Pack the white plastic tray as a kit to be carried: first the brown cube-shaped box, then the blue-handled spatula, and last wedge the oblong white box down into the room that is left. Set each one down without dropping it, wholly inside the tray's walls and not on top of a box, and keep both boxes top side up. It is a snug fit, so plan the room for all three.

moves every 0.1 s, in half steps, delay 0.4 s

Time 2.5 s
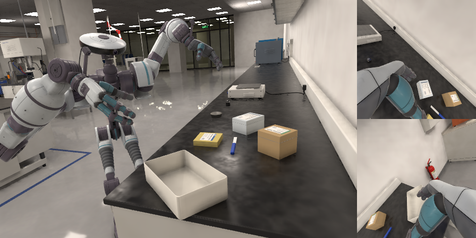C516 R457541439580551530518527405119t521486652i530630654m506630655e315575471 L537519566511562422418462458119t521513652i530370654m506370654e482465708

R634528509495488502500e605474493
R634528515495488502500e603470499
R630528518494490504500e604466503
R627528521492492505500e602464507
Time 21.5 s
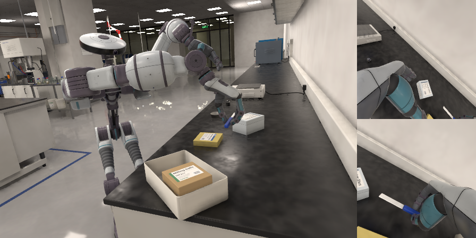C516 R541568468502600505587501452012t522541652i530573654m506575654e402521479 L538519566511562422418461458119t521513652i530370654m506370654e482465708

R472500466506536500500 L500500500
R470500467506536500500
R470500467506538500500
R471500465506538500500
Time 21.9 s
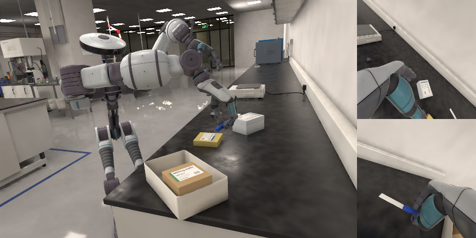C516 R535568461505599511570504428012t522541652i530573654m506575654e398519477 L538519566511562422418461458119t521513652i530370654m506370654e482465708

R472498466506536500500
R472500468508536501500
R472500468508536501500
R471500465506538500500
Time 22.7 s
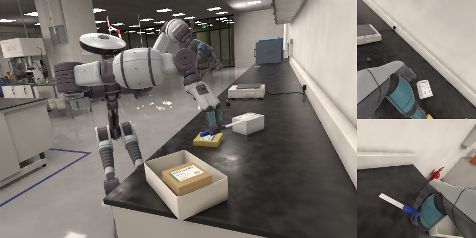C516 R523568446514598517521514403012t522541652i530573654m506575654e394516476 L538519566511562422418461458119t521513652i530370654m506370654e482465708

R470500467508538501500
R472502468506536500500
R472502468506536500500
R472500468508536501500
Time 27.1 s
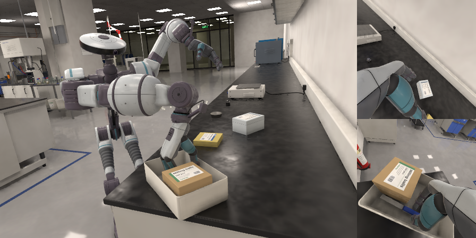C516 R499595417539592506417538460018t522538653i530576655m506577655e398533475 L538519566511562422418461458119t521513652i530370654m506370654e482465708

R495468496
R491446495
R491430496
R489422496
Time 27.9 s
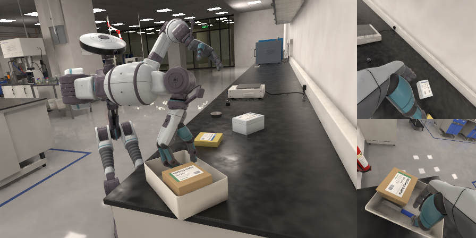C516 R497582416539592505417538460023t521537654i530579655m506580655e397527475 L538519566511562422418461458119t521513652i530370654m506370654e482465708

hold
hold
R511502515498494499500t500499500i500501500
R524500533495486496500t500496500i500504500m500503500
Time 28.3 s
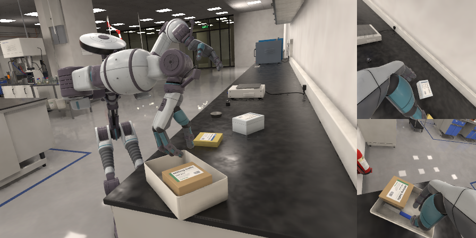C516 R496571416539592506417538460023t521537654i530579655m506580655e396520476 L538519566511562422418461458119t521513652i530370654m506370654e482465708

R539500556491478495500t500492500i500508500m500507500
R548500570488472493500t500490500i500510500m500510500
R555500579488468491500t500489500i500511500m500511500e489488496
R557500580488468491500t500489500i500511500m500511500
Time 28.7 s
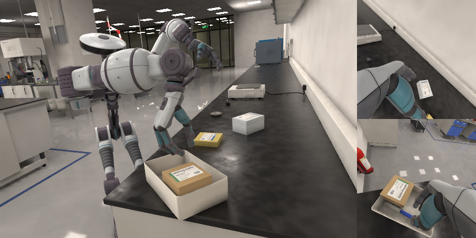C516 R497571418540592506418538457024t521536654i530580655m506580655e396520476 L538519566511562422418461458119t521513652i530370654m506370654e482465708

R557500580488468491500t500489500i500511500m500511500
R555500579488468491500t500488500i500511500m500511500
R555498579488468491500t500488500i500511500m500511500
R557498580488466491500t500488500i500511500m500511500
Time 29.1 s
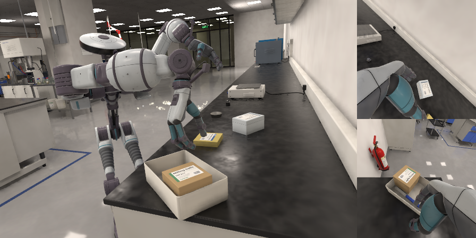C516 R508571433543590507432537437047t521525654i530592655m506592655e393518475 L538519566511562422418461458119t521513652i530370654m506370654e482465708

R557500580488466491500t500489500i500511500m500511500
R557500580488468491500t500489499i500511499m500511499
R557500580488468491500t500489499i500510499m500511499
R555500579488468491500t500489499i500508500m500511499
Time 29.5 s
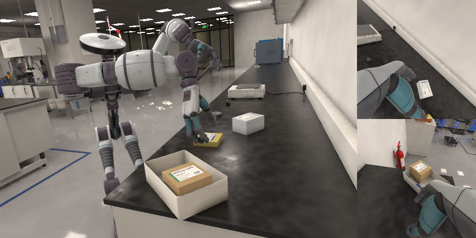C516 R521571451546588509451534419076t521510654i530606655m506606655e394517476 L538519566511562422418461458119t521513652i530370654m506370654e482465708

R555502579489468489500i500506500m500507500
R556500577489468489500i500504500
R558500578488468491500
R557500580488468491500
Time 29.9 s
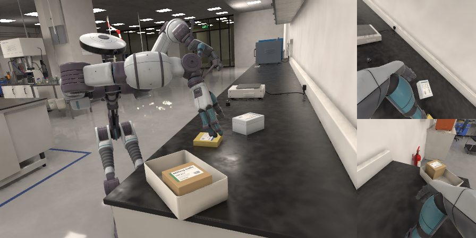C516 R533571469548587513475528407103t521496653i530620654m505620654e398517478 L538519566511562422418461458119t521513652i530370654m506370654e482465708

R557502580488468491500
R556500577486468491500
R555500579486468491500e533538515
R556502577488468491500e533546515
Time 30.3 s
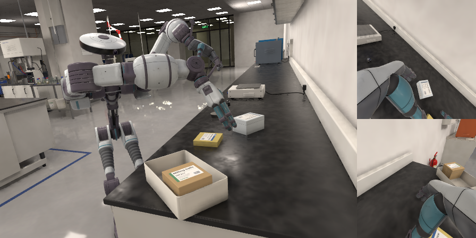C516 R545571486550585517500520402114t521491653i530626654m505625654e404517481 L538519566511562422418461458119t521513652i530370654m506370654e482465708

R558504578489468489500e533528519
R558500578489468489500 Le500498500
R556500577488468491500
R552500571488470491500
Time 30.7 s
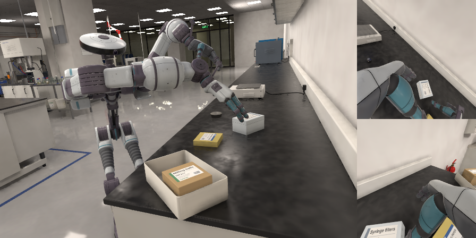C516 R558571505550584521526509404114t521491653i530626654m505625654e412521485 L537519566511562422418461458119t521513652i530370654m506370654e482465708

R536518550494480493500
R519526522498490495500
R509520505
R502508501
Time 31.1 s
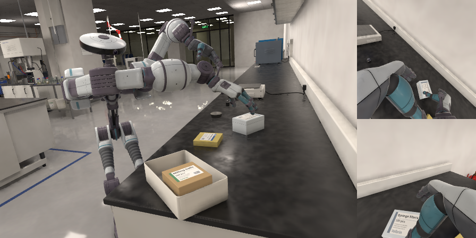C516 R570571522549583526549499413114t521491653i530626654m505625654e420524491 L538518566511562422418461458119t521513652i530370654m506370654e482465708

R500502500500500500500
hold
hold
hold
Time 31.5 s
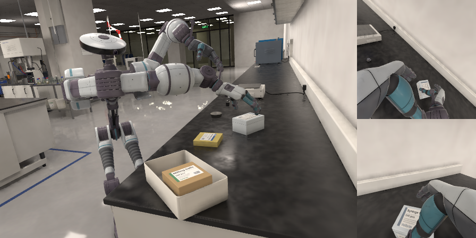C516 R574575527549582528555495417114t521491653i530626654m505625654e424527494 L538519566511562422418461458119t521513652i530370654m506370654e482465708

R498500499
R500502500t500504500i500497500m500498500
R506516502t500506500i500494500m500495500
R509534504499500502500m500495500e514538508
R507544503t500507501i500496501e513558505
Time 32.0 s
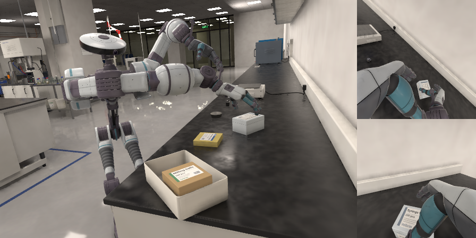C516 R574575527549582528555495417114t521491653i530626654m505625654e424527494 L538519566511562422418461458119t521513652i530370654m506370654e482465708

R504544500501502503500t500500501i500499500m500498500e506552502
R502538501t500499500
R499530502
R499516502
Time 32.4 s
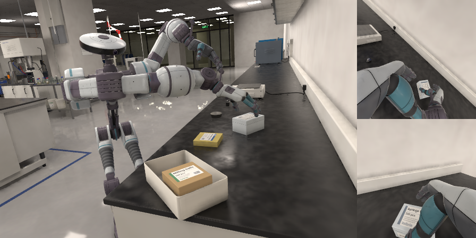C516 R575578528549583528555495417104t521496653i530620654m506621654e425531495 L537518566511562422418461458119t521513652i530370654m506370654e482465708

R500506500
hold
R500500500
Rt500503500i500498500m500498500
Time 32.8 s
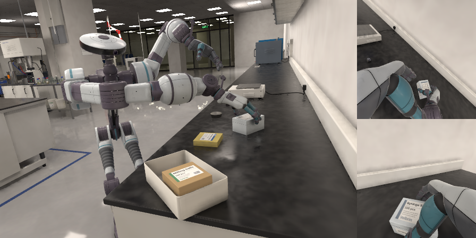C516 R575587528548583528554496416102t521497653i530619655m506619654e426539495 L538519566511562422418461458119t521513652i530370654m506370654e482465708

Rt500506500i500494500m500494500
Rt500509500m500491500
Rt500506500i500494500m500495500
Rt500506500i500494500m500495500
Rt500506500i500496500m500498500
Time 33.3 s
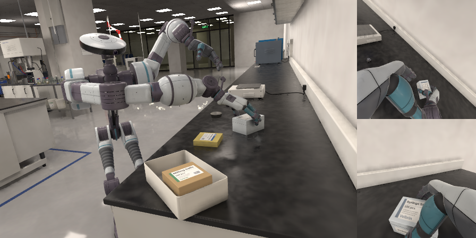C516 R575587528548583528554496416100t521498653i530618654m506618654e426540495 L538519566511562422418461458119t521513652i530370654m506370654e482465708

Rt501517501i500490501m500494500
Rt501528499i499483500m500491499
R500496500t501526499i499484500
R500480500i499483500m500490500
R499456497i500484500
R489432489498504499500t502523499i500485500m501491499
R477420476498510499500m501492499
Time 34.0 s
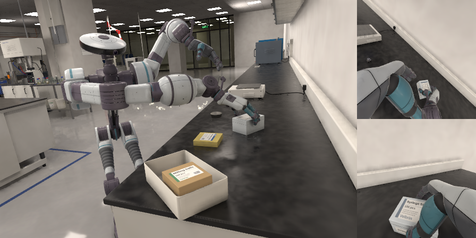C516 R575587528548583528554496416085t521506653i530611655m506611654e426540495 L538519566511562422418461458119t521513652i530370654m506370654e482465708

R457432456497520501500t501522499i500486500
R441456437497530501500
R435470428497534501500t501521499
R434474426497534501500
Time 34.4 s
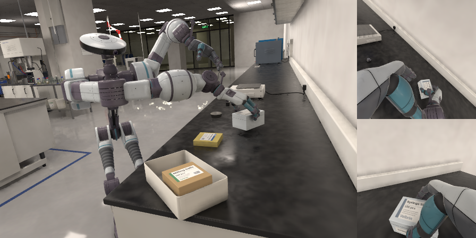C516 R575579527548583527553496415084t521506653i530611655m505611655e425535494 L538519566511562422418461458119t521513652i530370654m506370654e482465708

R432474427497534503500
R432474427497534503500i500487500
R432476427495534502500t501520499m500493499
R432480425497534503500i499488500
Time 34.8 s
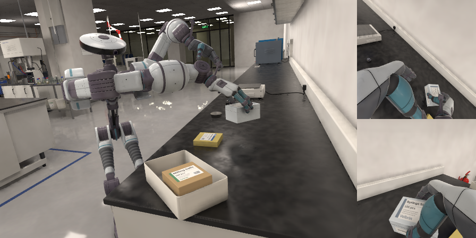C516 R564568514553584515535494407085t521506653i530611655m506611654e417526489 L538519566511562422418461458119t521513652i530370654m506370654e482466708

R432482425497536503500t502519500
R432486425497536503500i499489500
R432490425497536503500t501518500m500494500
R433494423497536503500t501517500i500490500
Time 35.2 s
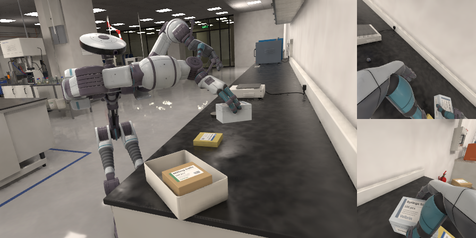C516 R549562497554584499511492401085t521506653i530611655m506611654e409521483 L538519566511562422418461458119t521513652i530370654m506370654e482466708

R433496423494536504500
R433498423494536504500
R433500423497536503500
R433502423497536503500
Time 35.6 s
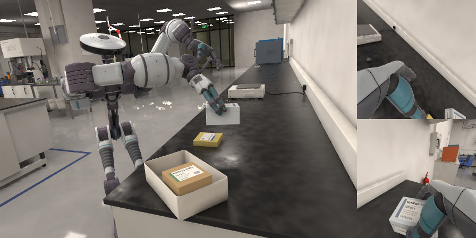C516 R534559480552584484485490402085t521506653i529611654m506611654e402517480 L538519566511562422418461458119t521513652i530370654m506370654e482465708

R433502423497536503500e481484495
R433502423497536503500e483468500
R433500423495538502500e483474500
R433500423495536502500e486468503
